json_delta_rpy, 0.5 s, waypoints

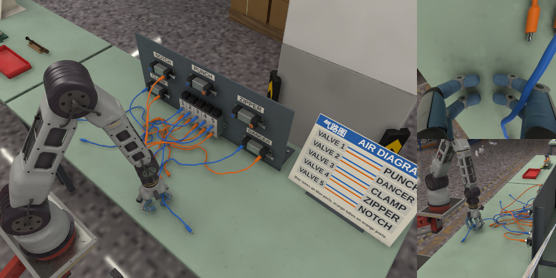R 624 -147 0, 0 0 -100, 94 -34 0, 19, tips 18 -18 130, 18 18 131, -18 18 131, -18 -18 131. Base. Camera 278 -740 1089, 50 45 -74, 65 -76 -2

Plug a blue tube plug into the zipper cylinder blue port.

{"arm": {"position": {"x": 0.0, "y": 0.0, "z": 10.9}, "thumb": {"thumb_x": 0.0, "thumb_y": -0.5, "thumb_z": 0.1}, "index": {"index_x": 0.0, "index_y": -0.1, "index_z": -0.3}, "middle": {"middle_x": 0.0, "middle_y": 0.5, "middle_z": 0.1}, "ring": {"ring_x": 0.0, "ring_y": 1.0, "ring_z": 0.0}}}
